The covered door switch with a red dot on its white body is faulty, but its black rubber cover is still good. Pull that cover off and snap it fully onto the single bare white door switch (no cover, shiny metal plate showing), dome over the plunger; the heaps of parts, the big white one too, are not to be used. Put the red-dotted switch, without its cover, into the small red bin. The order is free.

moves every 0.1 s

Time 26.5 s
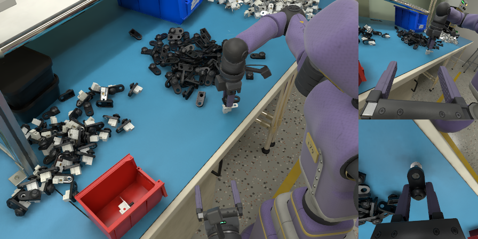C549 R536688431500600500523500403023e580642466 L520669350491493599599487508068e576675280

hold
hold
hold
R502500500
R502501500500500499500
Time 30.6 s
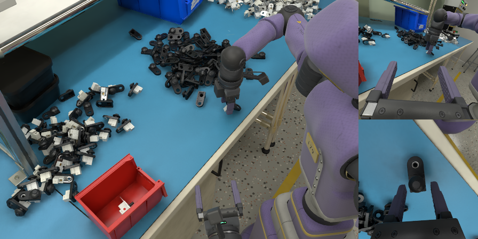C549 R536694431501600500523500403039e580642465 L520669349491493599599487508068e576675280

hold
R502495499
R502489499
R501485500
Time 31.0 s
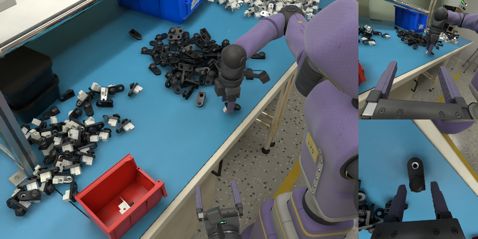C549 R536692431501600500523500403039e580642465 L520669349491493599599487508068e576675280

R500484500
R501488500
hold
R501498499
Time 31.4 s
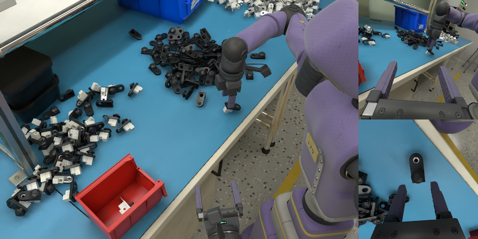C549 R536687431501600500523500403039e580641466 L520669349491493599599487508068e576675280

hold
hold
R499494499
R497486499
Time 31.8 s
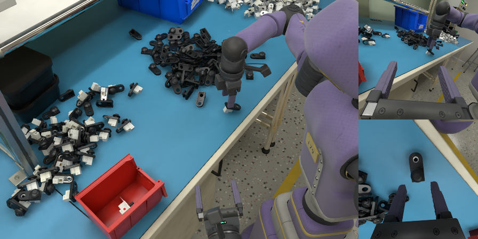C549 R536686431501600500523500403039e580641465 L520669349491493599599487508068e576675280

R495477499
R493470499
R491466498
R491467498
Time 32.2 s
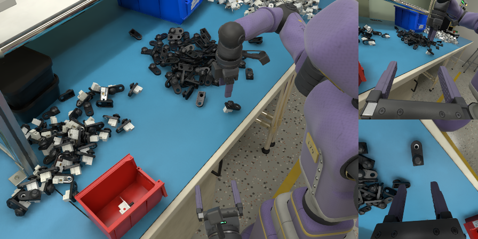C549 R532674430501600500523500403039e575639465 L520669349491493599599487508068e576675280

R494475498
R497483499
R499491499
R500497499
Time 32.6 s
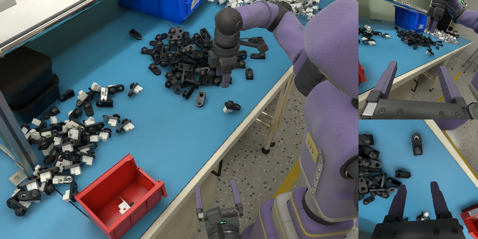C549 R530666430501600500523500403039e570637464 L520669349491493599599487508068e576675279

hold
hold
hold
hold
